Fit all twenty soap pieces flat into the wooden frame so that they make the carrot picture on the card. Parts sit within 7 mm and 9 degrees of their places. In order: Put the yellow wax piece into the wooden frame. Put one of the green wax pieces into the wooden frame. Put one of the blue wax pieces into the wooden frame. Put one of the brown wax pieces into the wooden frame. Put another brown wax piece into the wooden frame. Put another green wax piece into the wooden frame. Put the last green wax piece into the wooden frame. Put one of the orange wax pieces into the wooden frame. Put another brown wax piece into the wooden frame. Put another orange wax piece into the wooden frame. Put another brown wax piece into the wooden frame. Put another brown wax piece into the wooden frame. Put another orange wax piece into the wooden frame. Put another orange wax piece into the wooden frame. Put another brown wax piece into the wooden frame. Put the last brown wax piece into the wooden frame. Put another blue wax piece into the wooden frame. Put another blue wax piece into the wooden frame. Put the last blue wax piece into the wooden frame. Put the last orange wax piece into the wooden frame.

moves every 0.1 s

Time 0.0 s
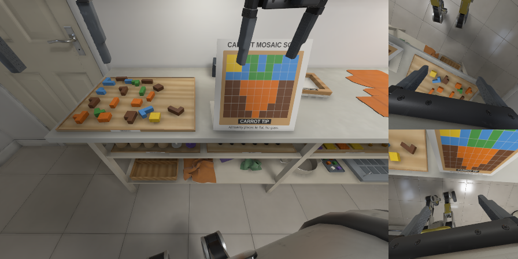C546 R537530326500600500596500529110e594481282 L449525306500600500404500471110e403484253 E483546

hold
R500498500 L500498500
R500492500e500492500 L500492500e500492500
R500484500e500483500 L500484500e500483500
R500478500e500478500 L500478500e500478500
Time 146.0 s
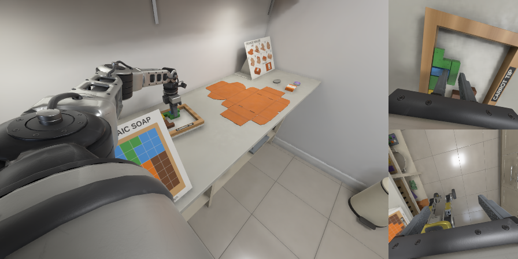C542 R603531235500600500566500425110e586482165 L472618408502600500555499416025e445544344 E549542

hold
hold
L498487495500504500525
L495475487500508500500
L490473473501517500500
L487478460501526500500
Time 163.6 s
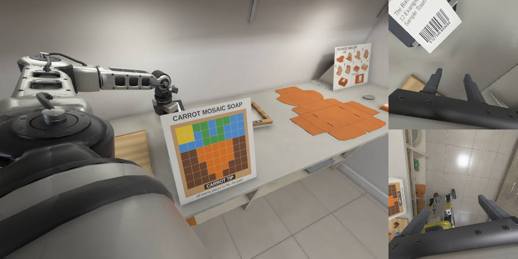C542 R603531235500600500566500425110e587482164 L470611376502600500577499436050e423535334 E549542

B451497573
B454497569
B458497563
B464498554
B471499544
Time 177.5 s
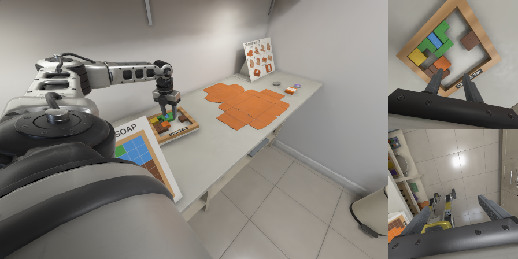C542 R603532235500600500566500425110e586482165 L469604385502600501595499470045e422537334 E549542

L476491471499474499500
L481493478498482500500
L490497488498490500500
L497499496
L499500499
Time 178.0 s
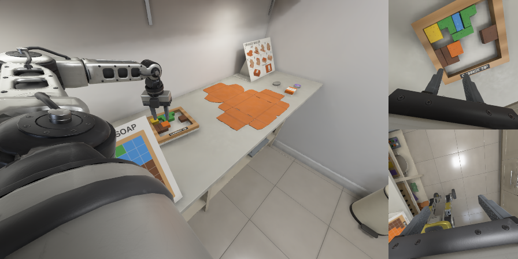C542 R603532235500600500566500425110e586482165 L462602378502600500600498493045e413532326 E549542

hold
B499500500
B490500500
B476500499
B466500499
L498499498501500500500 B468500499
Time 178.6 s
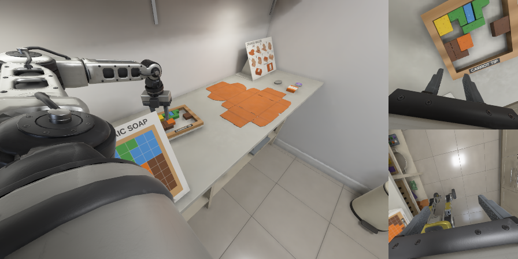C542 R603531235500600500566500425110e588482167 L462602378502600500600498493045e415532328 E549542

B480500499
B492500503
B493500513
B485500526
L497499499 B474499539
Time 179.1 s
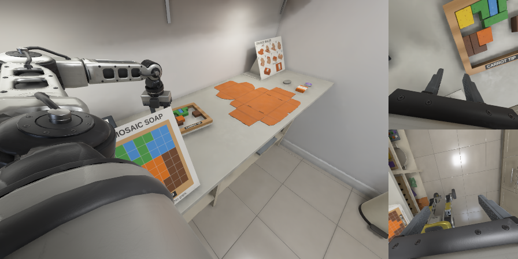C542 R603532235500600500566500425110e586482164 L462602377502600500600498493045e415532328 E549542

R497498499 L496499499 B466498550
B460498559
L499500499 B455498566
R499500500 B452497572
B450496575
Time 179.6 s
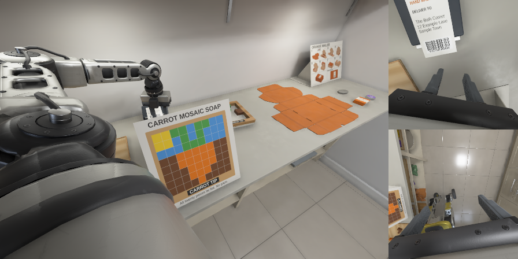C542 R603531235500600500566500425110e586482165 L462602377502600500600498493045e413531325 E549542

R500500500 L500499500 B450496576
B451497574
B454497570
B458497564
R501501499 B463498556
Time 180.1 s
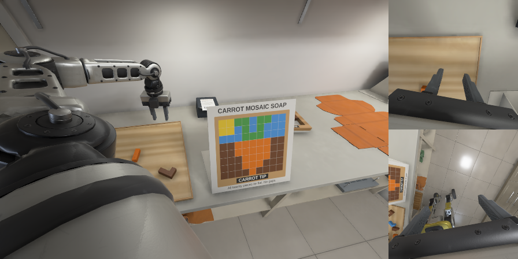C542 R603531235500600500566500425110e586482165 L462602378502600500600498493045e413531326 E549542

L502500500 B470499546
B478499534
R502500500 B486499521
L502500500
L503500500
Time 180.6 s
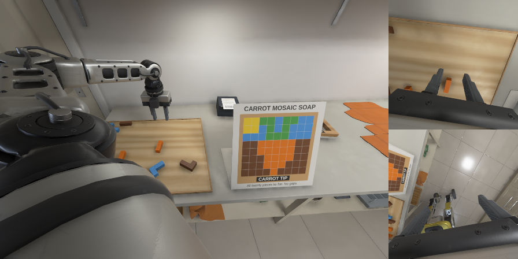C542 R603531235500600500566500425110e586482165 L462602378502600500600498493045e413532326 E549542

R501501500
hold
hold
hold
R500500501
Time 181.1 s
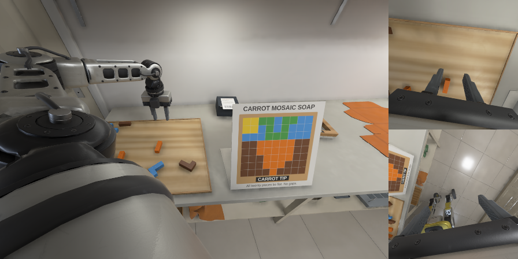C542 R603532235500600500566500425110e586482165 L462602378502600500600498493045e413532326 E549542

hold
hold
hold
L499505487
L497511472
L495517458
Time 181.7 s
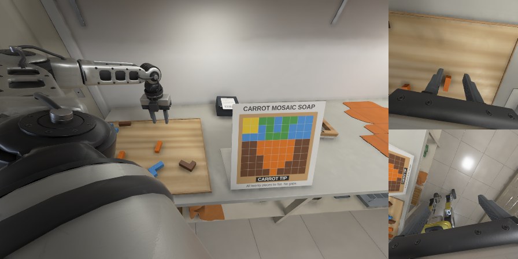C542 R603532235500600500566500425110e586482165 L462604372502600500600498493045e411530323 E549542

L496521451500501500500
L497522458
L498519471
L498512486
hold
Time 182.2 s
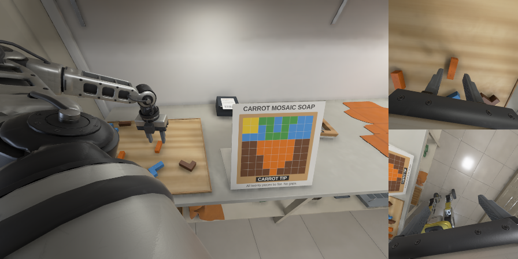C542 R603532235500600500566500425110e586482165 L460614354502600500600498492045e406526318 E549542

L500500500
hold
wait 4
L501500501
hold
L500500500
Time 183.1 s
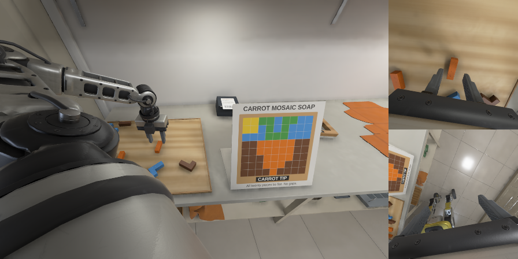C542 R603532235500600500566500425110e586482165 L460614354502600500600498492045e406526318 E549542

hold
L499505500500500500485
L499513500
L499517500
L500517500
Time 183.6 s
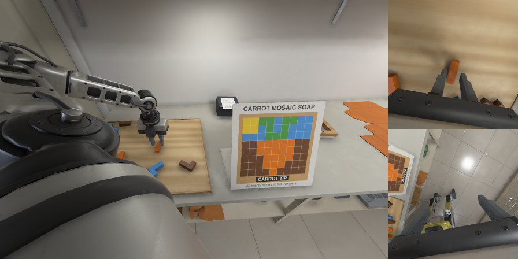C542 R603532235500600500566500425110e586482165 L460619354502600500600498492030e407527319 E549542

L500512500
hold
L500501500
hold
hold
L500500500500500500470
